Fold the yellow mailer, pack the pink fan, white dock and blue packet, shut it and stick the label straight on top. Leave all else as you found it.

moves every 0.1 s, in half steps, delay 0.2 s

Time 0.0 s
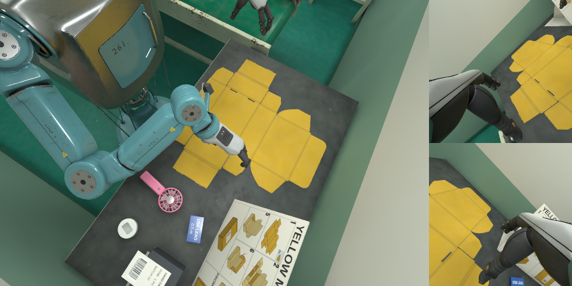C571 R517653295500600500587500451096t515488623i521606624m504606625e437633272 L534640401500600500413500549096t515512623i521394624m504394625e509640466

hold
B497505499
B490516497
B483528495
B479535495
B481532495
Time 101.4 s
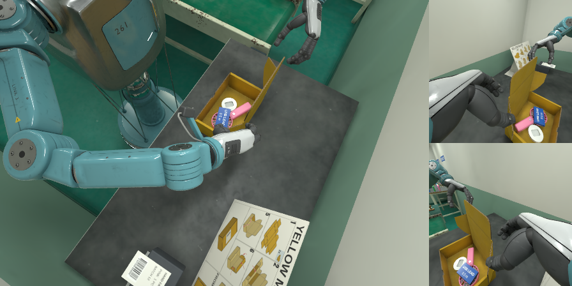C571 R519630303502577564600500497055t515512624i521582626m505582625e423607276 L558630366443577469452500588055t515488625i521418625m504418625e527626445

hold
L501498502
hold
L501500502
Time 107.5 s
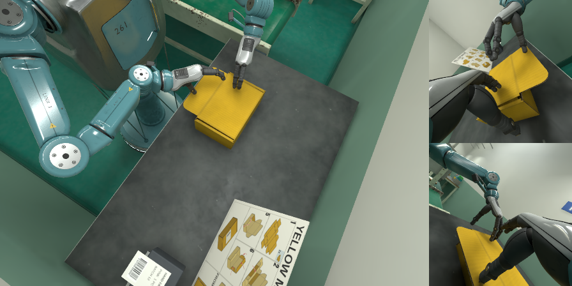C571 R500665357557581514578441519096t515488623i521606624m504606625e419630281 L530672374497598483520518596090t515506625i521401625m504400626e511647467

R513542491
R518534491e501508506
R512522493 L501498497
R498510501 L502484495496500502500
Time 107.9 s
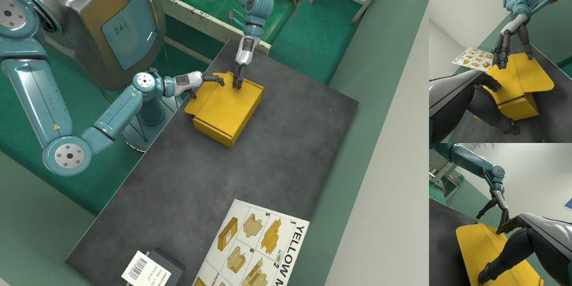C571 R502673357557581514579441519096t516487623i521606624m504606625e419633283 L529672374497598483520518596090t515506625i521401625m504400626e511647467

R484504508 L505470488492500502500
R479498511t499501500 L519468467490508498500
R477496512t498501500 L534476445490516494500
R483496511500500500500 L543482432490520494500
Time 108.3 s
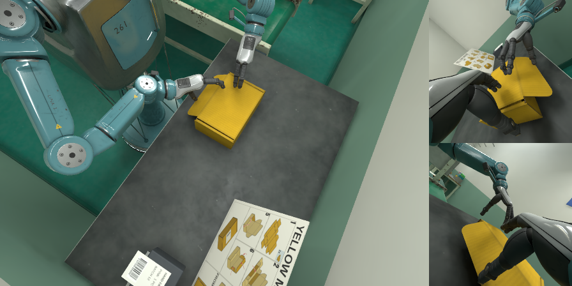C571 R500674358557581514579441519096t516488623i521606624m504606625e418634283 L530667372496598479521521595090t515506625i521401625m504400626e513646464

R490492510499504503500 L546484430489522492500
R494486510498506505500t500499500 L546482430489522492500
R500484509498508510500 L546482430491522491500
R506482508499510512500t501500500 L545484431491522491500
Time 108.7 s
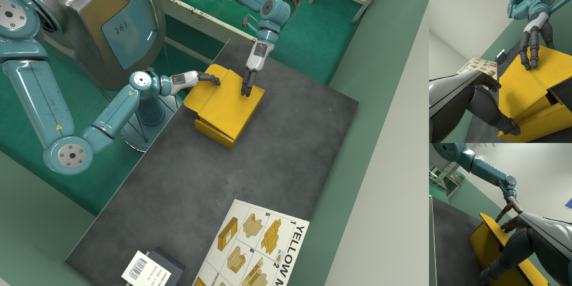C571 R497673360556582513580443518096t514488623i521606624m504607625e418635284 L540663357497596472536527589090t515506625i521401625m504400626e518641447

R508482507499512512500e540490511 L541490437492520493500
R510482506499512512500 L533510451493514495500
R510482506498512513500 L524532464495510496500
R510482506498512513500 L515556481
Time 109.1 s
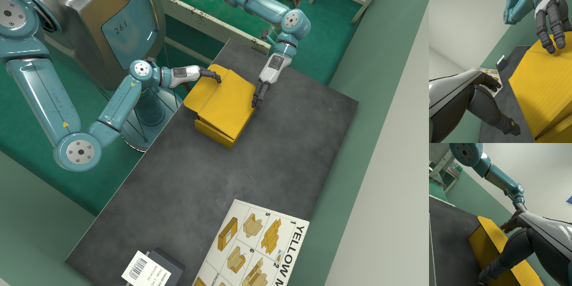C571 R498669361550586508585449512096t515488623i521606624m504606625e426633286 L549660343496594467551531580090t515506625i521401625m504400626e520632428

R510482506498512513500 L508570494499500498500
R509482504499512512500 L504570500
R510482506499512512500 L499560503
R510482506497512511500 L489544506
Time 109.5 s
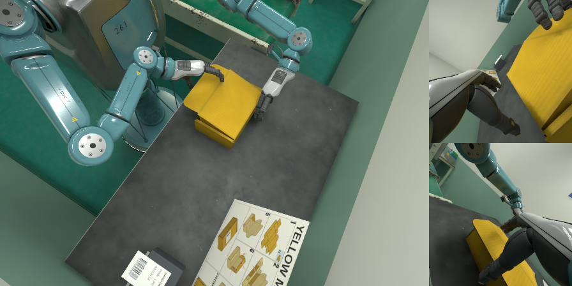C571 R500666362542591503590458505096t515488623i521606624m504606625e434632290 L551673339496594465554531578090t515506625i521401625m504400626e518631421

R509484504497512511500 L482528509
R505490504 L487512509
hold
hold
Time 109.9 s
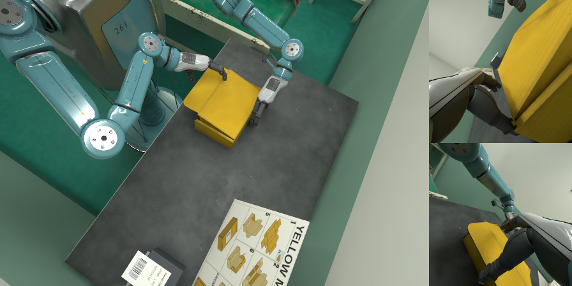C571 R501662363535594499594465497096t515488623i521606624m504606625e440631294 L549681340497594465554531578090t515506625i521401625m504400626e516636423

hold
R513510502500502500500
R522518504
R524516498500502500500 L500500500
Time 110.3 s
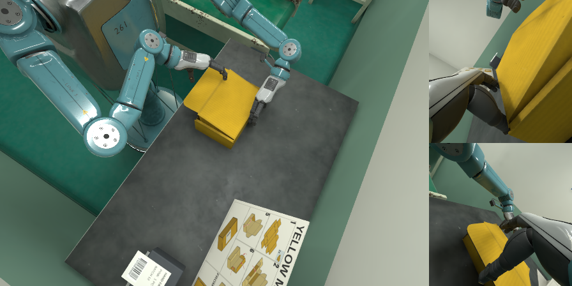C571 R502662363535594499594465497096t515488623i521606624m504606625e440631294 L549681341497594465554531578090t515506625i521401625m504400626e516636423

R522508490501502497500e502494499
R520502487500500496500
R522500486499500494500
R523500483498500492500
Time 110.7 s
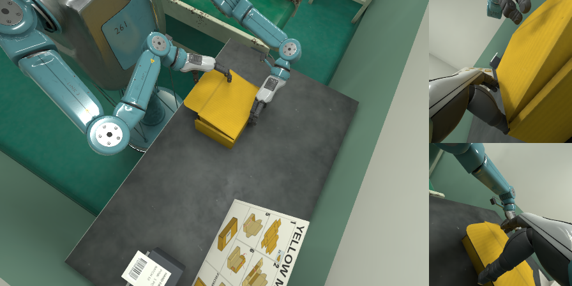C571 R506665363536593498593464495096t517485622i521606624m504606625e441631295 L549681341497594465554531578090t515506625i521401625m504400626e516636423

R525500482500500491500t496506502 Li502500500
R526500481500498491500t495509503
R526496481500498491500t495512504 Lt501500500
R527492483498494492500t494514504 Li503499500
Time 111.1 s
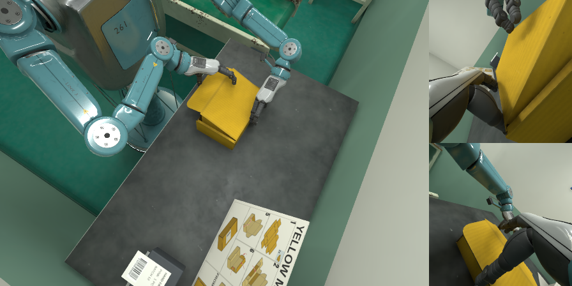C571 R511665360540592499592460496096t518479620i521606624m504606625e439631294 L549681341497594465553531579090t514506625i519401625m504400626e516635423

R528492485499492494500t494514504
R526496486499492498500t495512503 L496502502i504499500
R525500487499492503500
R526506489499492507500t498507502e508478494 Lt501500500
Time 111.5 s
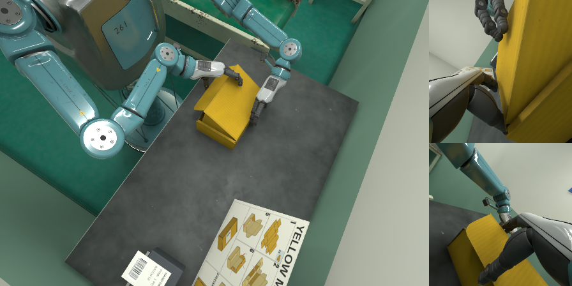C571 R516664357543590500590457499096t514488623i521606624m504606625e439629292 L549681340497594465553531579090t515506624i520401625m504400626e516635423

R526512489499494512500e514476497
R524512490499496514500t499504501
R521510493500498516500t500504501 Lt501501500
R514510497500500521500t500503501i500498501
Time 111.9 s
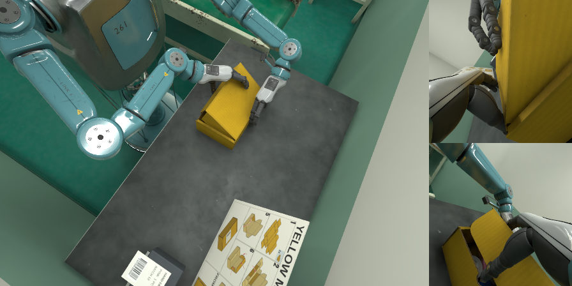C571 R521666355537593501593463503096t513491624i521607624m504606625e441625291 L549681340497594465553531579090t515505625i521401625m504400626e516636423

R509512500499500523500t500503500
R505514502498500526500t500503500
R504516503498498526500t499503501i501495502
R496516505499498523500t499503501i501494502
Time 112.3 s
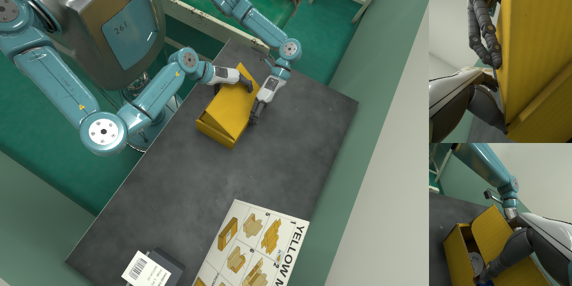C571 R523668355523597501597477503096t515489623i521609623m504607625e446620293 L549681341497594465553531579091t515506624i522401625m504400626e516636423

R489520506498500522500i501493503 Lt500499500
R485516510i501493503
R479510511t498501500i501493502
R470512516501498502500t498500500i501492503m500497501e496502497
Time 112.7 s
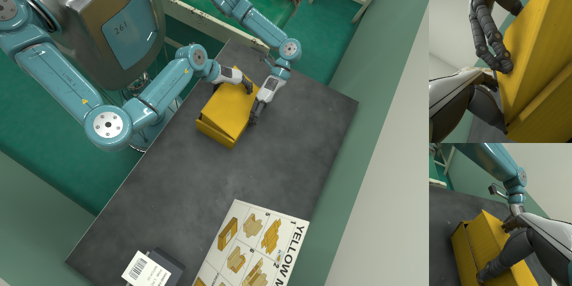C571 R522669356511599500599489503096t516491624i521608623m504608625e449619295 L549681341497594465553531579090t516506625i522401625m504400626e516636424

R465514519t499499499
R463516520500498500500t500497499m500499500 Li498500500
R461522521499498498500t501497500i501498501
R462526522500500496500
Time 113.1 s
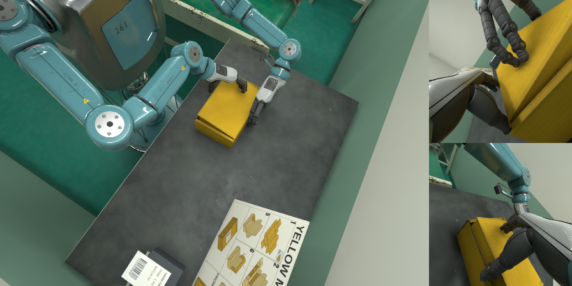C571 R516671359511599500599489503096t514491623i521603625m504606626e447620295 L549681341497594465554531578090t516505624i523400625m504400626e516636424

R464526522500500496500t501499500i501500500
R475518513i500501500
Ri500502499
R496506502i500502499
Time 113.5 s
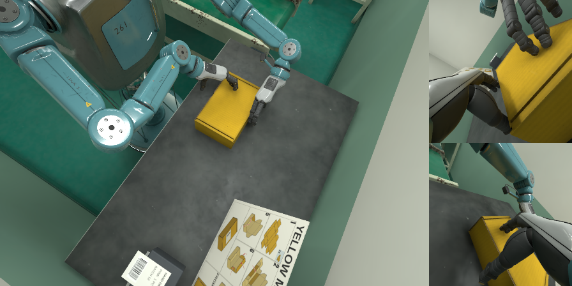C571 R509675363515599500599485504096t515488623i522602626m504608625e445625296 L548681341497594465554531578090t516505624i521400625m504400626e516636424

R498506501i500502499m501497501
Rm501496501
Ri499502500e487528505
Rm501495501e473560512
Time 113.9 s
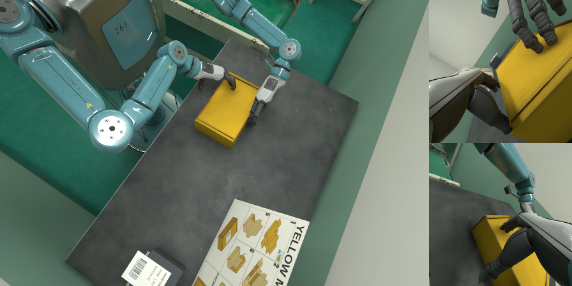C571 R509675363515599500599485504096t515488623i522604624m503609625e445625296 L548681341497594465554531578090t516505624i521400625m504400626e516636424

Rm502495501e466574521
Re464574526
Rm502494501e465572532
Re464570539
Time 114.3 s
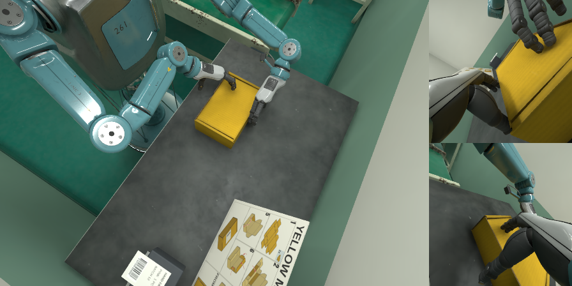C571 R509675363515599500599485504096t515488623i521606624m504608625e439639299 L548681341497594465554531578090t516505624i521400625m504400626e516636423

Re464566547
Rm501494502e464564551
Re467560556
Re468556563
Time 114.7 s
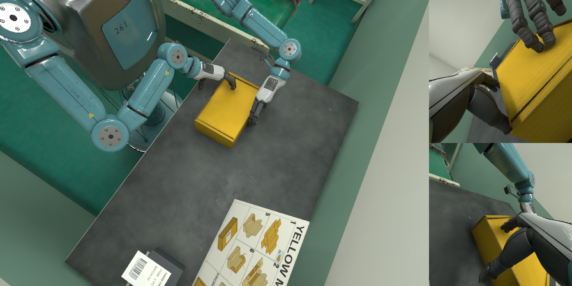C571 R509675363515599500599485504096t515488623i521606624m505607625e432653308 L549681341497594465554531578090t516505624i521400625m504400626e516636423

R498486501t500505501i500490501m500492500 L502492499t500495500i500506500m500505500
R498450501t500511501i500485501m500488500 L504476498t500489500i500512500m500510500
R493426488500500500500t500513501i500486501m499489500 L505464497t500489500i500512500m500511500
R483434468500504496500t500513500i500488500m499488500 L505460497t499489500i500512500m500512500
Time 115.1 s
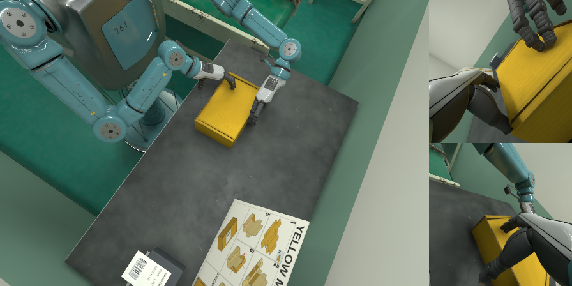C571 R509673363515599500599485504095t515491624i521599625m505601626e430659316 L549680341497594465554531578084t516502625i521404625m504403626e517635424

R468460440499508494500t500512500i500488500m500488500 L504460498t499489500i500512500m500512500
R454482414497510490500t500513500i500489500m500488500e431506451 L504464498t500490500i500511500m500512500
R445496398495510487500t500513500i500488500m500488500e400510445 L504468498t500491500i500505500m500505500
R443502392495512487500t500511500i500488500m500488500e386500439 L503472501498498501500t500498500i500504500m500505500
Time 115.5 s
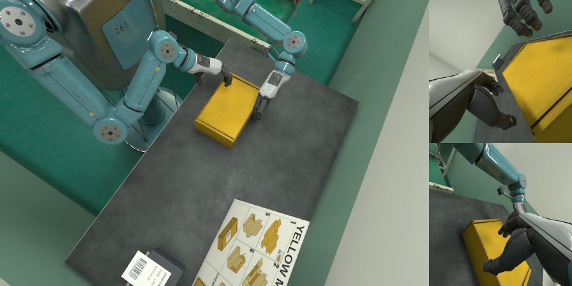C571 R504661354518598499598482500062t515507624i521582625m504586625e424657309 L550671340497594465554531578054t515488625i521421625m504418626e518633424

R444502391497512486500t500510500i500495500m500489500 L503476505496496502500t500497500i500502500
R444502391497514486500t500508500i500496500m500494500 L502480508495494503500t500499500i500502500
R443502392495514487500t500502500m500496500 L501482511493492504500t500493499i500505499m500503499
R443502394495512487500t500499500i500499500m500499500 L502484512494490506500t500498500i500501500m500501500
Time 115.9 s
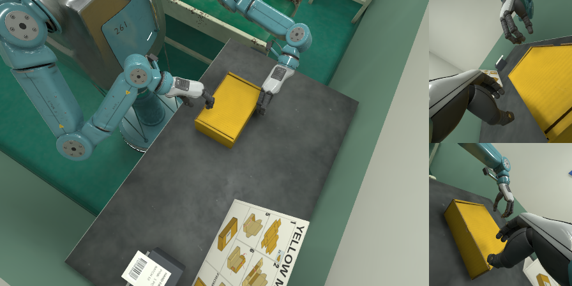C571 R492661331529596495595471492036t515521624i521571625m504572626e398655296 L551665341497593464552533579043t515483625i521426625m504425626e519633427

R445502393497512486500t500503499i500496499m500497499 L502486517492488506500i500499500e500518538
R444502391497514486500t500502500i500499500m500499500 L500488521489484506500
R445502398495514487500t500503500i500498500m500499500 L498490522489484506500t500501500
R450500406495510487500t500500501i500501500m500501500 L498492522489486506500
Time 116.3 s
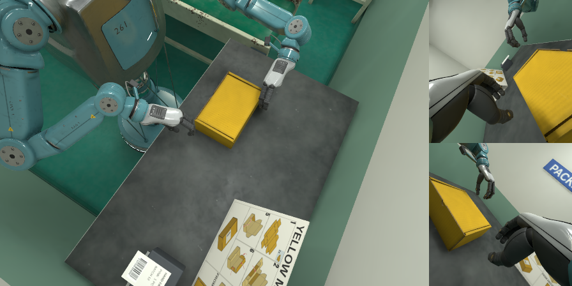C571 R480661308538592489591461484030t515523624i521568625m504569625e371639288 L551662343497591458544539581039t515480625i521427625m504426626e519638435

R454502409496510488500 L500494521489486508500
R451502404496512488500e431462528 L500496521489484508500
R444502396495512487500 L500496521489484506500
R442504391497514486500 L499494523489484506500
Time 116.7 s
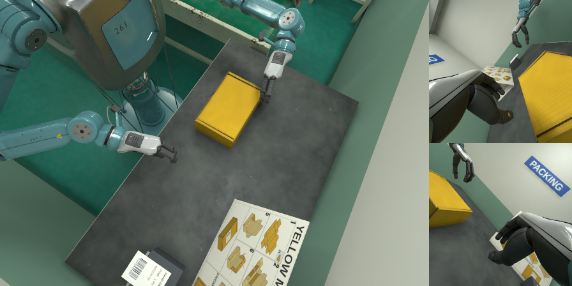C571 R470661287545588484585452479030t515524625i521568625m504569625e354624289 L551660348498587451533547582040t515481625i521426625m504426626e516644443

R442502391495514487500t500500499 L498494522488484507500
R444502391494514485500 L500496521488484507500
R443502392494514485500 L498496522490486507500
R443502392497514486500 L498496522490486507500
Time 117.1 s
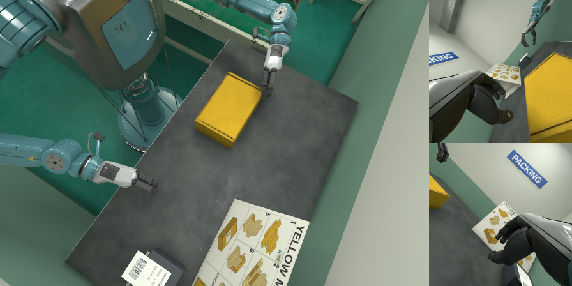C571 R458661264552582477578443473030t515524624i521569625m504569625e344623297 L550659352500582443520555581040t515481625i521426625m504426626e512649451

R445502393497512486500 L498496522489484506500
R446502395495512487500 L498496522489484506500
R449508400494512485500 L498496522489484506500
R463526418493512483500 L498496522488484507500
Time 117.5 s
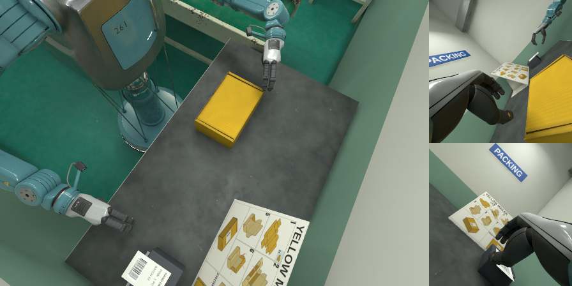C571 R446661241558575470568434468030t515524624i521569625m504569625e343622298 L550658357503578438508562578040t515481625i521426625m504426626e507653458

R477546440491508480500 L500494521489484508500
R495570464488504477500 L500496521490484507500
R507578483486502478500 L499496519489486506500
R512552496492502486500 L499498512
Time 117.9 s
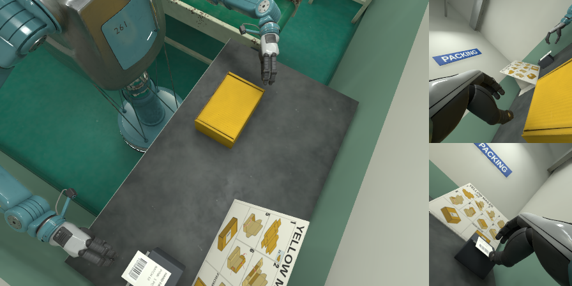C571 R439668224566565462556424468030t515524624i521569625m504569625e350634299 L550656361507573432496568573040t515481625i521426625m504426626e502656463

hold
R500502500500500500500 L500500500500500500500
hold
hold
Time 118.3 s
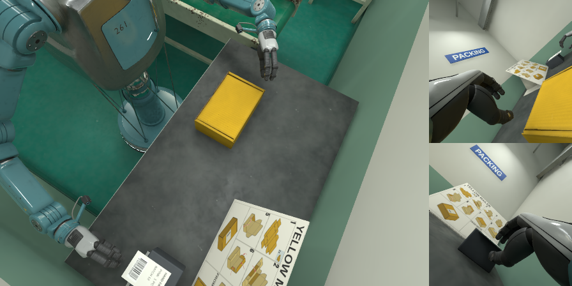C571 R441676223571557459549418471030t515524624i521569625m504569625e356642300 L550656363509571430491571570040t515481625i521426625m504426626e500658465

R500498500
Ri500501500
R523500488t500504500i500496500m500495500
R556500468
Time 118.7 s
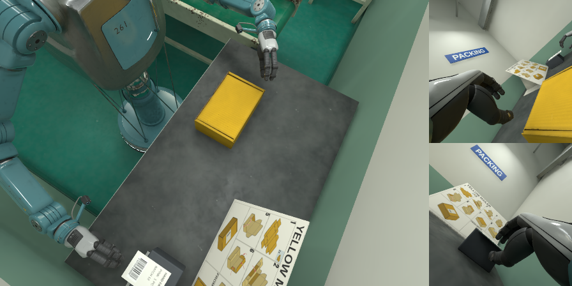C571 R441676223571557459549418471030t515524624i521569625m504569625e355642300 L550656363509571430491571570040t515481625i521426625m504426626e500658465

R562498463m500495500
R541498476t500503500i500496500m500495500
R518500491t500503500i500496500m500495500
R505500497t500503500i500496500m500495500
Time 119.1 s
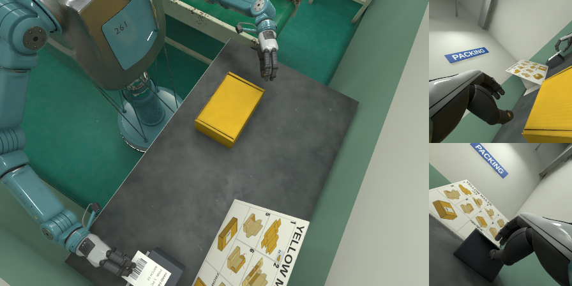C571 R451676217571557459549418471021t515528624i521564625m504563625e365643294 L550656363509571430491571570040t515481625i521426625m504426626e500658465

Rt500503500i500496500m500495500
Rt500503500i500496500m500495500
Rt500503500i500496500m500495500
Rt499504500i500496500m500495500
